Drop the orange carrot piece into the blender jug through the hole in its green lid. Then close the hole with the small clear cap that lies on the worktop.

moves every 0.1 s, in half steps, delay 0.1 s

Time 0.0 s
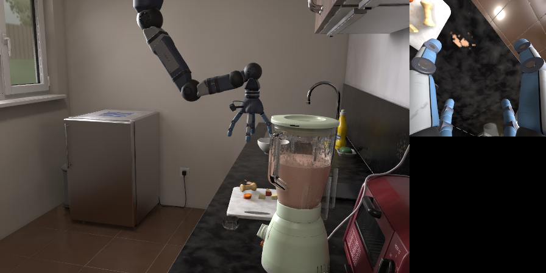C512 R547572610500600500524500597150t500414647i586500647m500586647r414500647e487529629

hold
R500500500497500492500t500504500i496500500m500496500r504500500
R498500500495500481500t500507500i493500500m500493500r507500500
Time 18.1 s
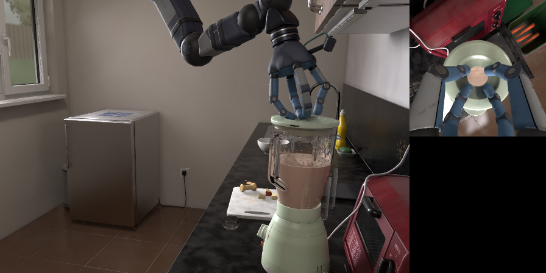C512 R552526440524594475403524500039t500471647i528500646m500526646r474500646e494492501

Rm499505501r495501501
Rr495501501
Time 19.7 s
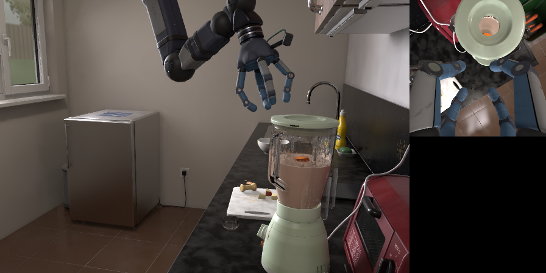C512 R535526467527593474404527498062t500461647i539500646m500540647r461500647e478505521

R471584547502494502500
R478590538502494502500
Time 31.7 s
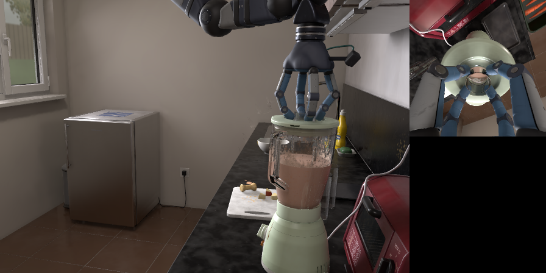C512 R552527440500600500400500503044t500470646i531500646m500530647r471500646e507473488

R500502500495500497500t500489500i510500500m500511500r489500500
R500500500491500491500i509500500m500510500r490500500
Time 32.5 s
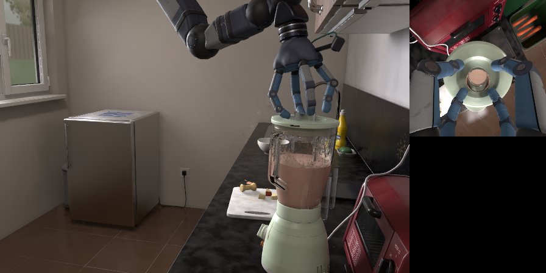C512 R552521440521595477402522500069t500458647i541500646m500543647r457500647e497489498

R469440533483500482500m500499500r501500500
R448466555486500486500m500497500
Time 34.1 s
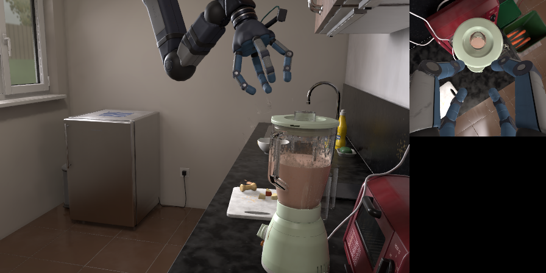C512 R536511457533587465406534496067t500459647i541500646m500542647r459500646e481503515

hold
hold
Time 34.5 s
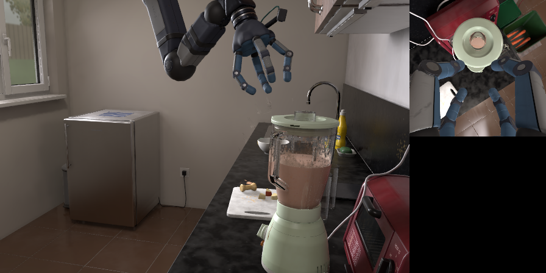C512 R536511457533587465406534496067t500459647i541500646m500542647r459500646e481503515

hold
hold
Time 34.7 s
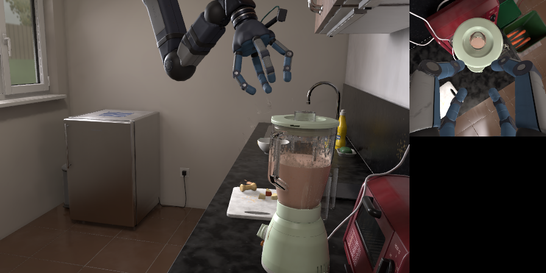C512 R536511457533587465406534496067t500459647i541500646m500542647r459500646e481503515

done
